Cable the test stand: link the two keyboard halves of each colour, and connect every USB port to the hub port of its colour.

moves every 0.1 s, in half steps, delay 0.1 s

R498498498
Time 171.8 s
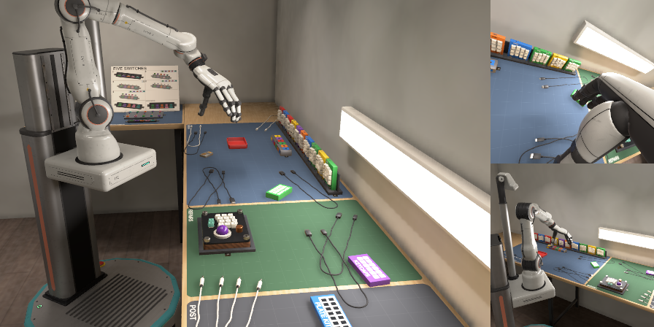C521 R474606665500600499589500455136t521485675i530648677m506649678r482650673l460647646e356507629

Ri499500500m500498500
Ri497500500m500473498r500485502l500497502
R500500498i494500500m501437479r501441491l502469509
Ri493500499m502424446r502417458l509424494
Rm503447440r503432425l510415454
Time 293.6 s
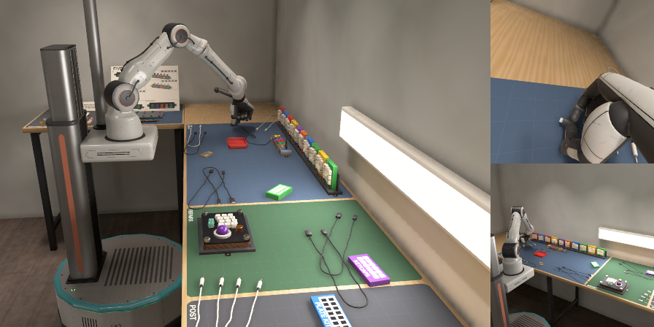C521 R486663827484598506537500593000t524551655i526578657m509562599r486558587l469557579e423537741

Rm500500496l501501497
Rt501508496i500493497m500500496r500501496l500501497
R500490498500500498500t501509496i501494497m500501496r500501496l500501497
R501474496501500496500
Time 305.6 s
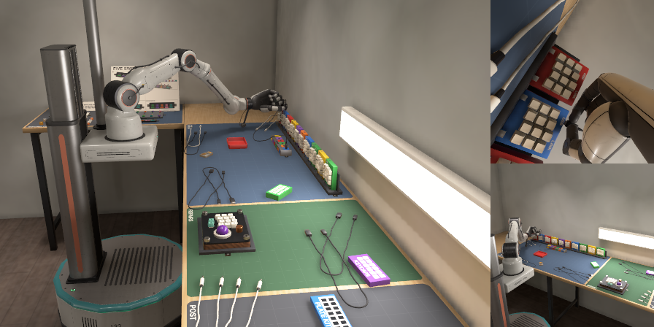C521 R555637823590503457543489590000t522552655i526576656m509564589r485562579l469560571e427567761

R502500498502508498500
R500500498500508498500t509523486i503486493
R500500498500508498500
R500502498502508498500
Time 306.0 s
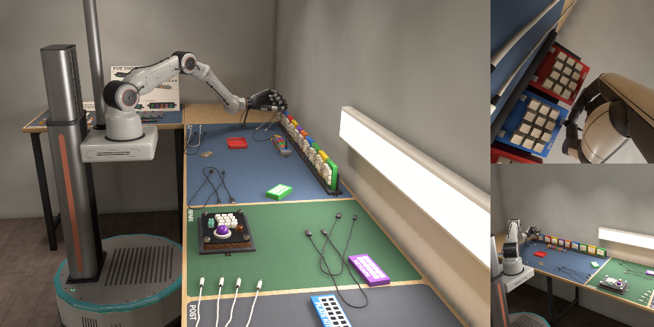C521 R555636823588502452548488587000t524552655i529576656m509564589r485562579l469560571e427570763

R500504498502508500500i499485492
R498506498500506500500
R498506498500504498500
Rt505524484i494485491
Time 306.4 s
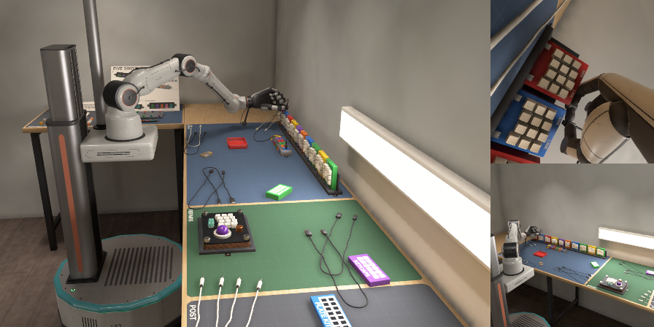C521 R556635823585502447552485584000t526551656i536574656m509564589r485562579l469560571e426572764

hold
hold
Rt508524484i499486493
hold
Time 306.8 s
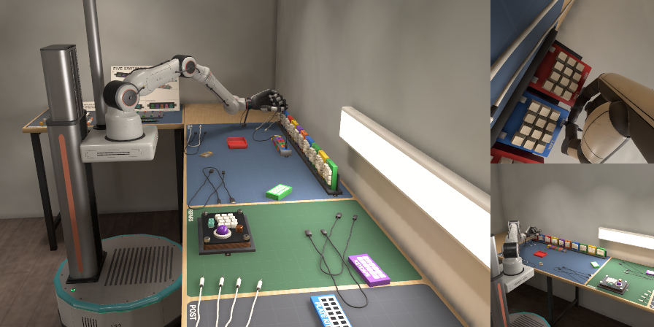C521 R555637823585502447553486584000t524551656i529576656m509564589r485562579l469560571e426574765

Ri501487494
hold
Rt506522485i502490496
Rt501517489i501493498m500500499
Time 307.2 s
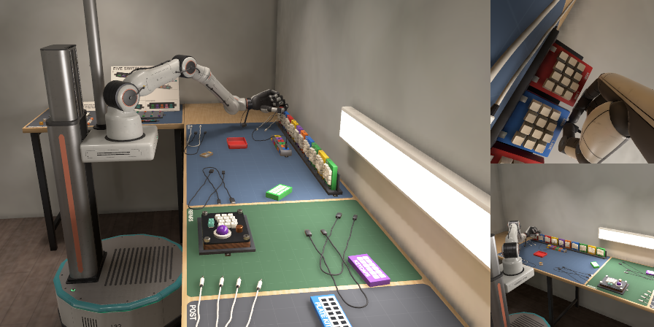C521 R555637823585502447553487584000t529551656i526576656m509564589r485562579l469560571e426574765

Rt499512492i501496499r500500499
Rt498512493
R498496498i500496499
R498488498t499511494m500500501r500500501
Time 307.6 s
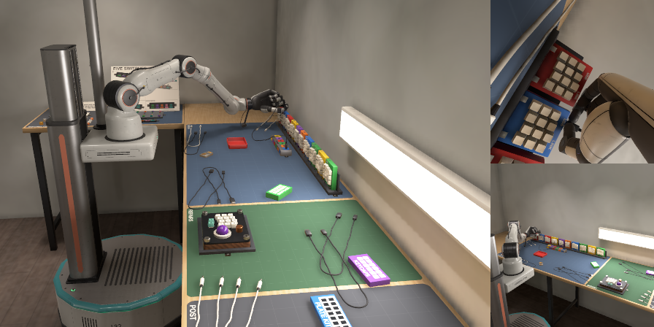C521 R555637823585502447553487584000t528551655i527577657m509564588r486562578l469560571e426574765

R498478498t500510494
R498478496
Ri501496498
R500494498
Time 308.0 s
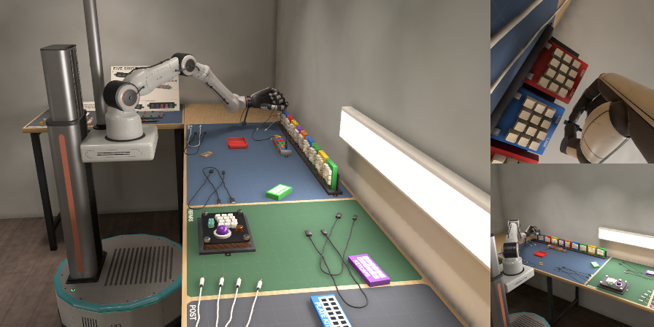C521 R555634823585502447552487584000t526552655i526577657m509564589r486561579l469560572e426572765

hold
hold
hold
R498490498
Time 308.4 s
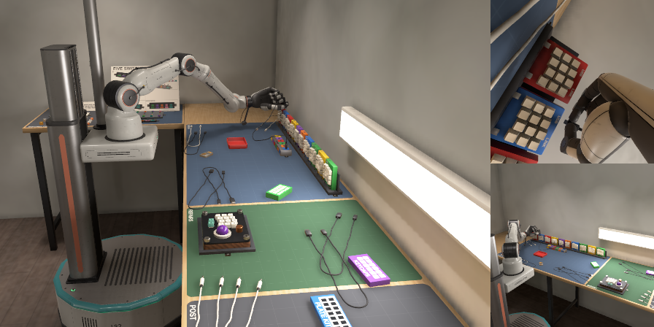C521 R555634823585502447553487584000t526552655i526578657m509564589r486561579l469560572e426572764

R498482498
R491472495505496505500
R483468494507492511500
R479466491514488516500i500495498
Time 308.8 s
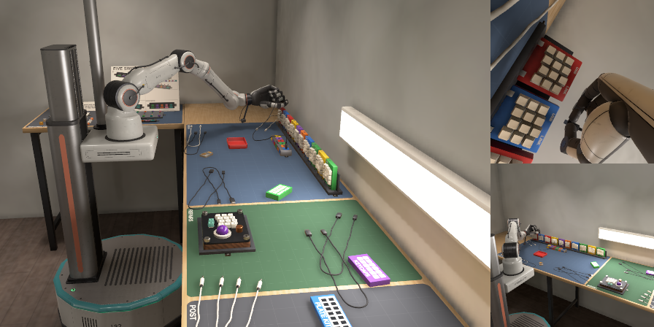C521 R554630823586505449551487585000t526552655i526578657m509564589r486561579l469560572e425568764

R477474491519484522500t501511494i501493498
R474478489521484524500t501512493i502492497
R474484489523486525500t501514492i502490496
R474486489524486527500t501515491i502489495
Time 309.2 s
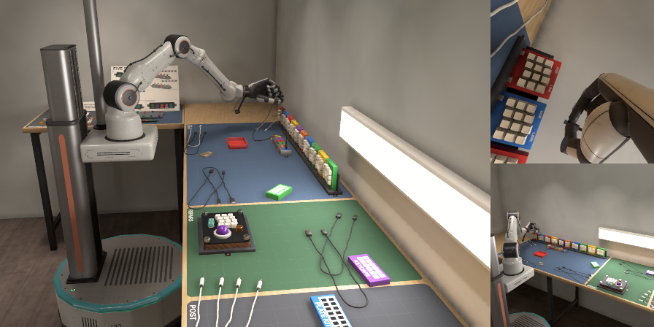C521 R549626822589524461543482588000t526552655i527577657m509564589r486561579l469560572e421551757

R474486489524488527500t502517490i502488494
R472488489522490530500t502517490
R472492489522490530500
R472492489522492530500
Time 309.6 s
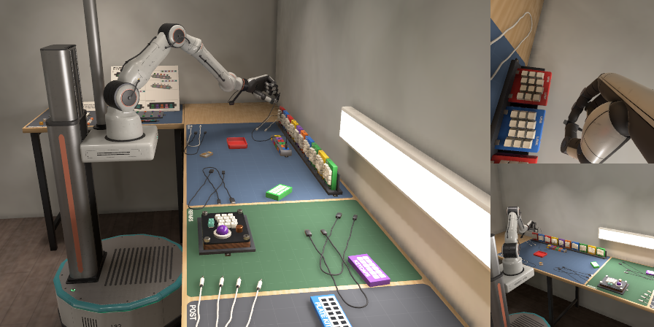C521 R543626821584548475540476589000t525552655i528577657m509564589r486561579l469560572e417538748

R472496489522494532500
R470498490520494532500
R469500490518496534500
R470500490518498534500
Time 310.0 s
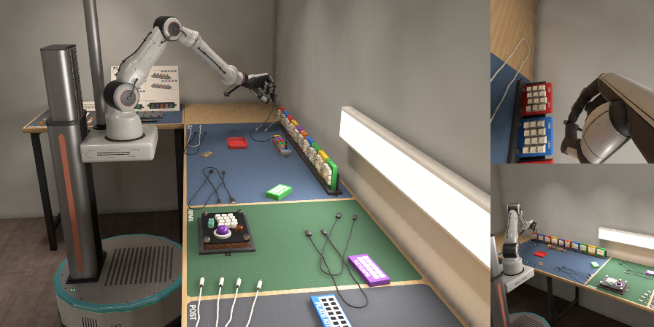C521 R536627820572568488541472587000t525552655i528577656m509564589r486561579l469560572e414530740

R470502490516498534500
R470508488514500535500
R471508492512502535500
R475506495510502529500
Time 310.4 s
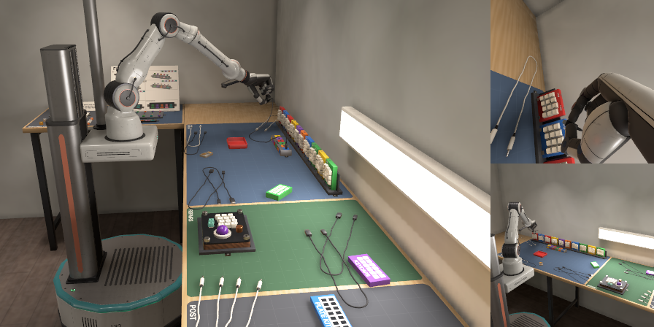C521 R529629819552585497548474584000t525552655i528577656m509564589r486561579l469560572e413527735

R481504494506502519500
R485506492504502518500t503516490i500491496
R485506492502502518500t502511493i499495499m500500499r500500499
R479510493501504524500
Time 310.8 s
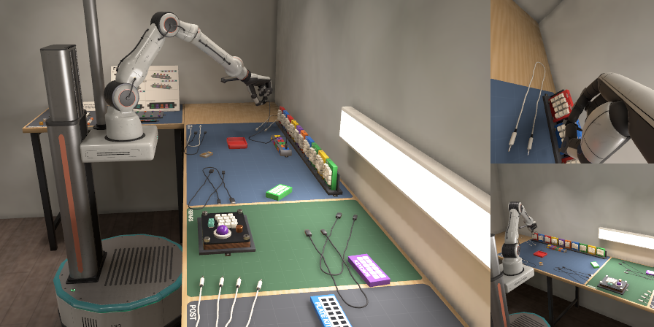C521 R524631818538593500553478582000t525552655i527577656m509564589r486561579l469560572e413526734

R471514492502508532500t501509494i500496499
R469518490502510534500t502510494i501495498m500500501
R471520492500510534500t502512493i501493497
R469522492496512535500
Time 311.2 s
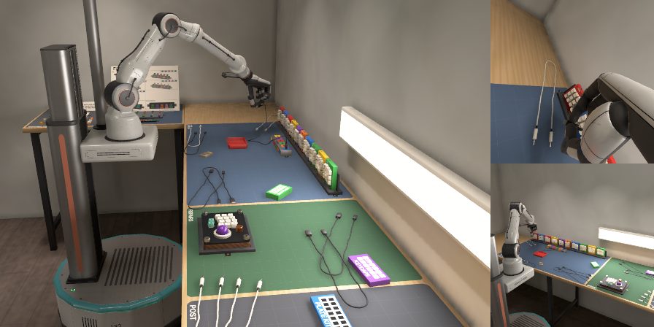C521 R517636816516599500562491578000t525552655i526577657m509564588r486561579l469560572e414527733

R469524492496512535500
R469526494494514533500t502510494i501495498
R469528494492516531500t502512493i501493497
R469530494490516531500t502513492i502492496
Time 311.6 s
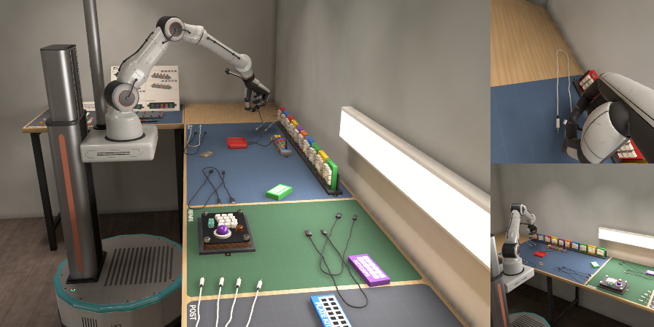C521 R509642815489599495570511571000t525552655i526577657m509564589r486561579l469560572e418530735

R471530492488516530500
R473532491485518528500
R471534494483520526500t502515491i501490496
R471538494483520524500t502516490i501489495
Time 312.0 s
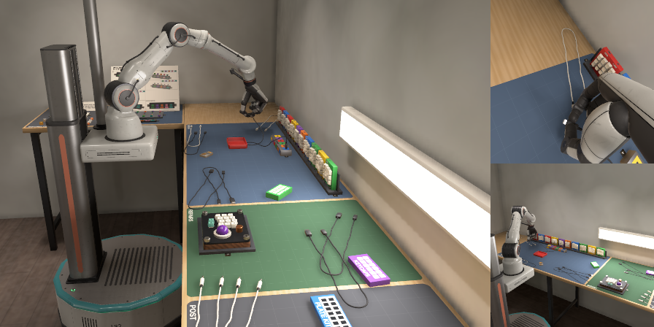C521 R502649813467594489574533559000t525552655i527577657m509564589r486561579l469560572e423536739

R473540493483520522500t502517490
R475542493484514518500
R477542495488508514500
R483526496
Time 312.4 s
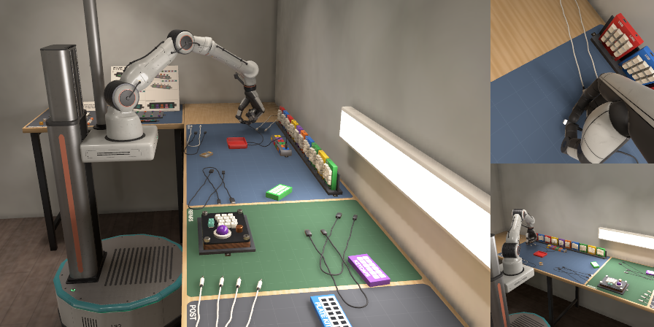C521 R495658811451586483574551544000t525552655i526577657m509564589r486561579l469560572e427544744

R494508497498500502500t502514492i502492497
R498496498i502491496
Rt502511493i501494498m500500499
R498498500t501509495i500496499
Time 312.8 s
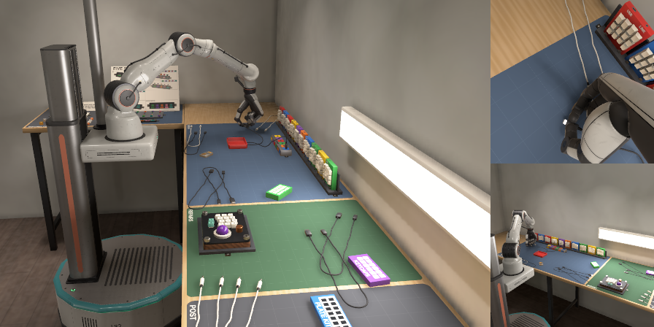C521 R494660811449584482574553542000t525552655i527577657m509564589r486561579l469560572e428547746

R485502524
R468510552
R458512566m500500501
R459512563
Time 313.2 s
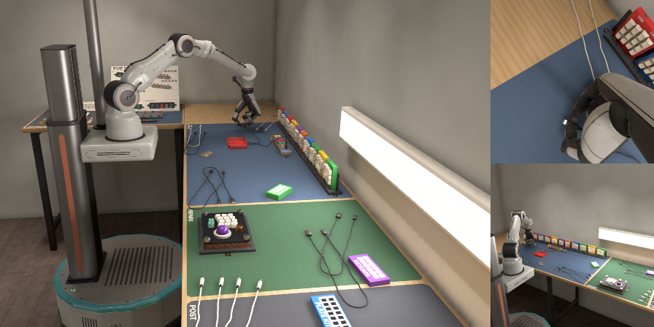C521 R490662819449584482573553542000t525552655i526577657m509564588r486561579l469560572e427549749

R470508548i501495498
R479510529
R490508515
R497508504i500496498
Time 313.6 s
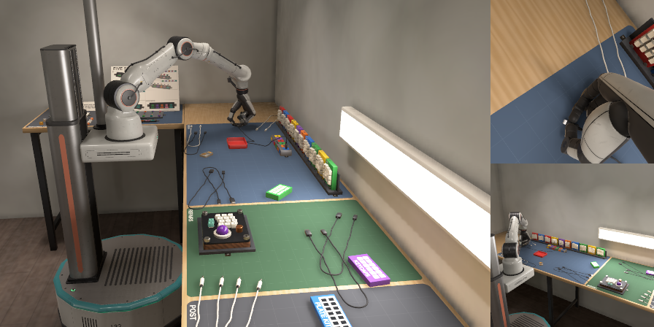C521 R484665828450584482574553542000t525552655i526577657m509564589r486561579l469560572e425552754

Rt501510494i500496498
Rt502512493i501495498
Rt502513492i501493497
Rt502515491i502492496
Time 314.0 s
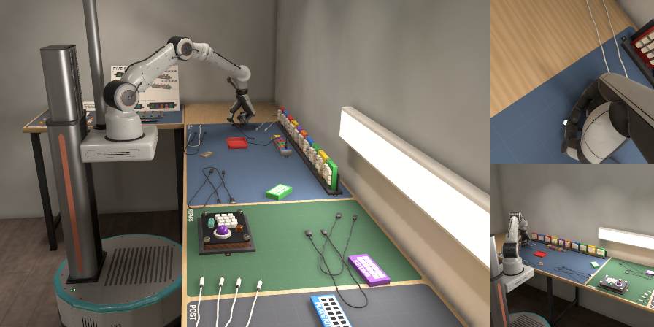C521 R484665829450585482574552542000t525552655i526576656m509564589r486561579l469560572e425553755

R498504496t501513492i501493497
Rt501506497i501497499
Rt500499500i500501500
Rt500499500i500502500
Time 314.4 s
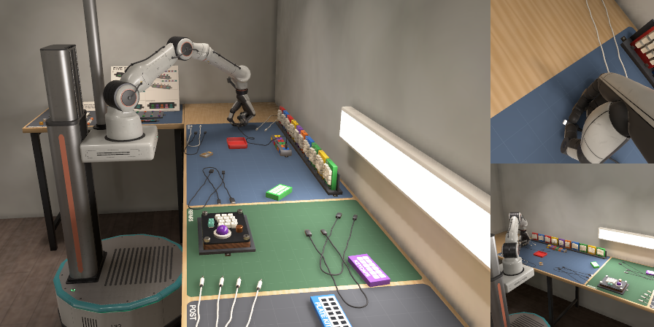C521 R484665829450585483574552542000t525551655i527576656m509564589r486561579l469560572e425552755

Rt500498500i499503501
Rt500498500i499504501
Rt500496499i499508501m500500501r500500501l500500501
Rt500493499i498516501m500501505r500499502l500499502
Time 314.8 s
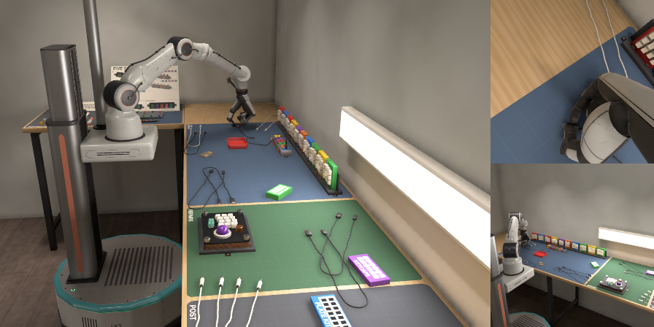C521 R484665829450585483574552542000t525548656i527576655m509564589r486561579l469560572e425553755

Rt500496499i498518502m500498509r500497509l501497507
Ri497518503m500498511r500498506l501497509
Ri497515504r500498509l501498507
Ri497514504r500498507l500501504
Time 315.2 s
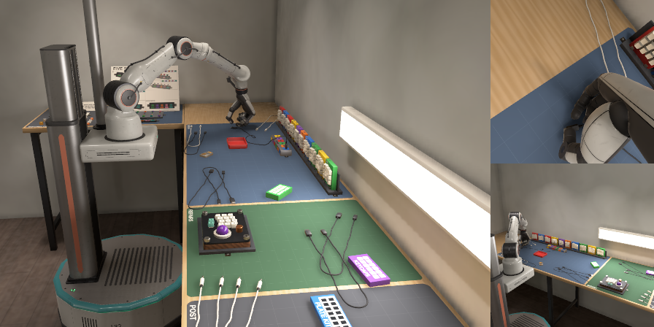C521 R484664829451585483574552543009t525544654i526586653m509562600r486559587l469556580e425552755

Ri498513504m499500503r500498505l501500502
R499504494i498513505m499500503r500500503l501500502
R499496494
R499486494i498511505m500500502l500499502
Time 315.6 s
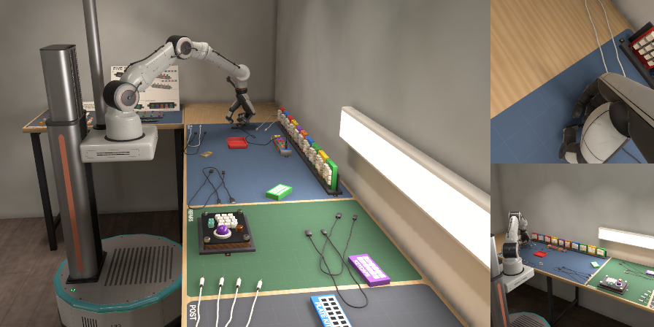C521 R484664829451585483574551543012t525544654i525591656m509562604r486557593l470556583e424551754

R499478494i498507503
R498480496i499501501
R498488496i501492498l501500500
R498496496i502490497
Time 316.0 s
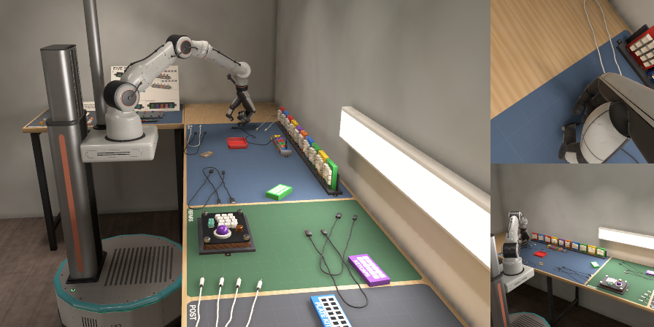C521 R484660829450585482574552542016t525544654i523599659m509562605r486557594l469555585e424550754

hold
Ri501496499
hold
hold
R498498496506494497500
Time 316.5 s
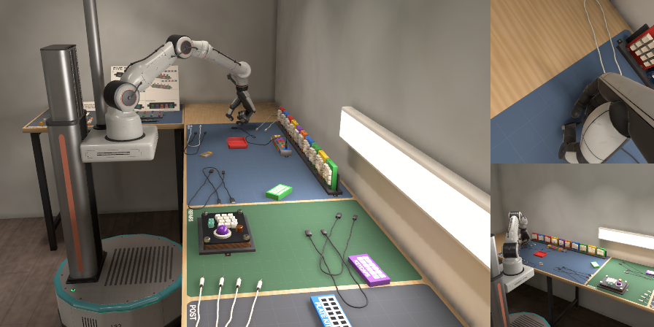C521 R484660828449584482574553542011t525544654i525590657m509562605r486557594l470555584e424551754

R499498494511482493500
R501496492517476488500
R501494492518476486500
R499496492519474488500
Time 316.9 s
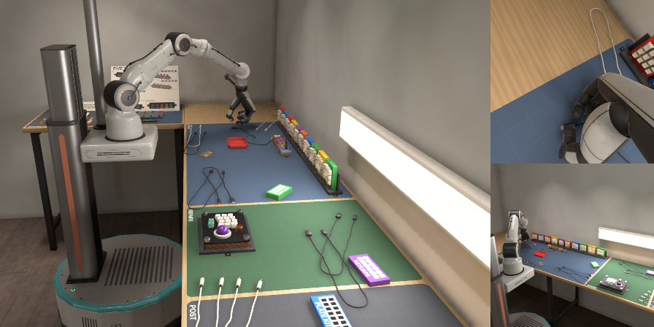C521 R484660828455588483570546554011t525544654i525590657m509562605r486557594l470555584e423546751

R497498492519474488500
R499500492519476488500
R499500492519476488500
R499502492519474488500
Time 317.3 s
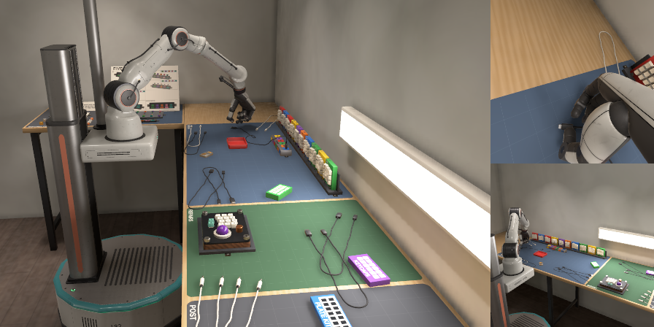C521 R485661827467594487561531572011t525544654i525590657m509562605r486557594l470555584e421540747

R499502494519474488500
R499508492519476490500
R501518490519476490500
R499524492519476488500
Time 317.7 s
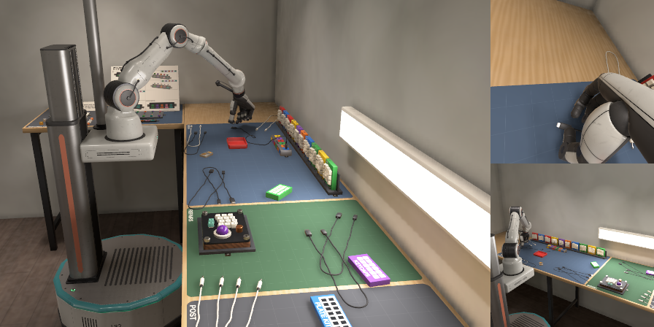C521 R486662826478597495548516587011t525544654i525590657m509562605r486557594l470555584e421538743

R497522494519474488500
R500516496513482492500
R500512498506492497500
R498508498502498500500
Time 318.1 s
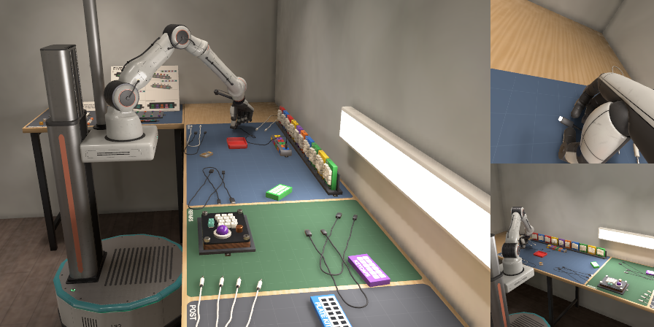C521 R486667826486599503532501595011t525544654i525590657m509562605r486557594l470555584e424539742

R498504498
hold
hold
Rt500501500i500497500
Rt500503500i500495500
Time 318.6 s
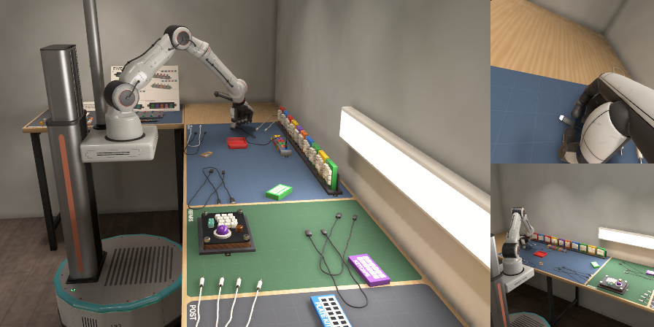C521 R486668826486599504532500595010t525544654i525589657m509562605r486557594l470555584e424540742

Ri500495500
Rt499503500i500495500
Rt499503500i500495500
Rt500503500i501495500
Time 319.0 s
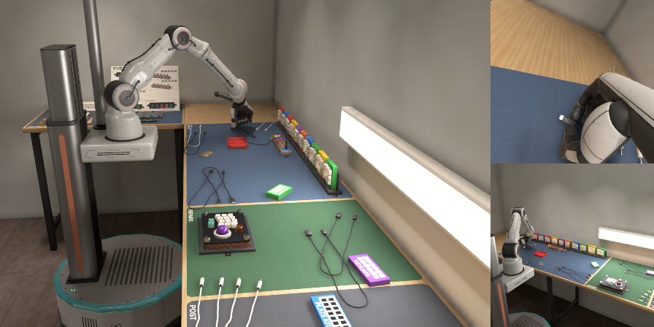C521 R486669826486599504532500595004t524547654i525584657m509562605r486557594l470555584e424540742

Rt500503500i500495500
Rt500503500i500495500
Rt500504500i500495500
Rt500500499i500499499
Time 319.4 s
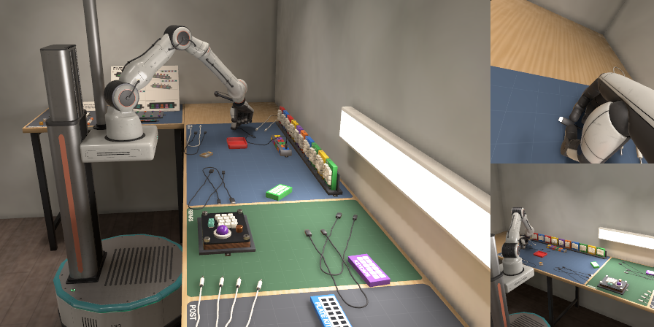C521 R486668826486599504532500595000t524550655i526579657m509562605r486557594l470555584e424540742

Rt501502499i501497498m500500497r500500497l500500498
Rm500500495r500500496l500500496
Rt501504499i501496499r500500496
Rm500500495r500500496l501501497
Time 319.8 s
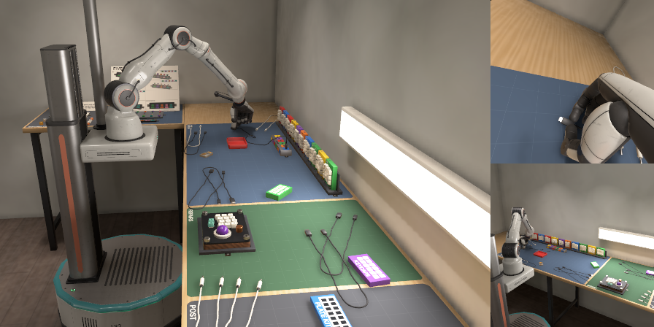C521 R486669826486599504532501595000t524550654i526579656m509562601r486557591l470556582e425540742

Rr500501496l501501497
Rm500500497
hold
R498498498r499501499
R498490498m500500501r499500500l500500501
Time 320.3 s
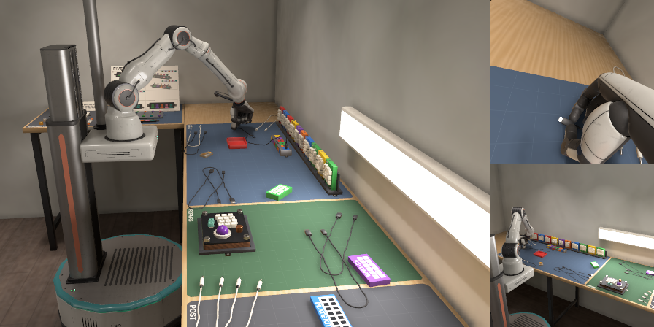C521 R486669826486599504532501595000t524550654i527578657m509562597r486558587l470557578e424540742

R498482498m500500502r500500501
R500472498t500504499i500496499r500500502
R500466498t500505498i500496498r500500501
R500476498t501506498i501495498r500500499
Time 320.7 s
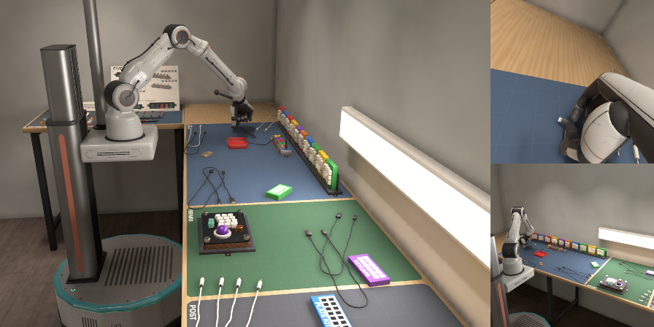C521 R486665826486599504532501595000t525551655i527578657m509562598r486558587l470557579e423538741

Rt501507497i501494497m500500498r500501497l500501498
Rt501508497m500500496r500501496l500501497
R498498498t501508496i501494497m500500496r500501496l501501497
Rt501509496i501493497m500500496r499501497l501501497
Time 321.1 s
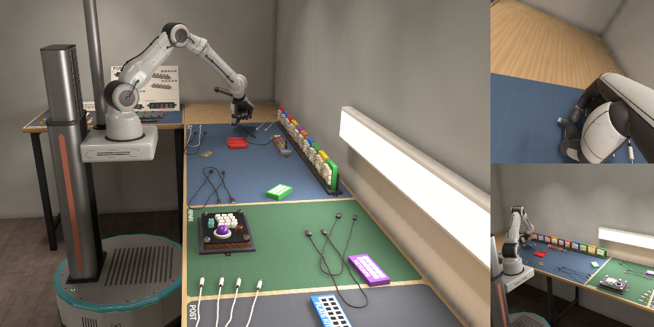C521 R486663826486599504532501595000t524551655i526577656m509562596r486559585l469558577e423537740

Rt501510495m500501497r499501498
hold
Rt502511494i502492496r500501499l500500499
Rt502512494m500501499r500501499
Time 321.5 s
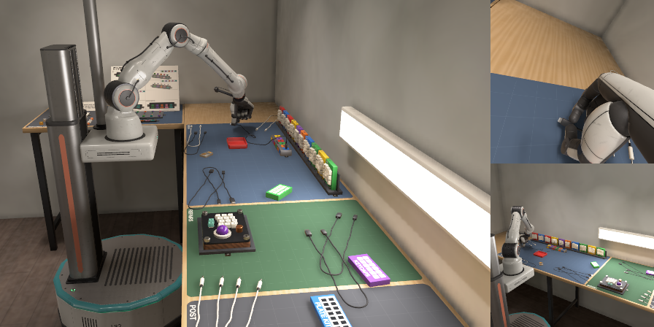C521 R486663826486599504532501595000t524551655i526576656m509563592r486559582l469559574e423537740

hold
Rt502513493i501491496m500500498r500501498l500501499
hold
hold
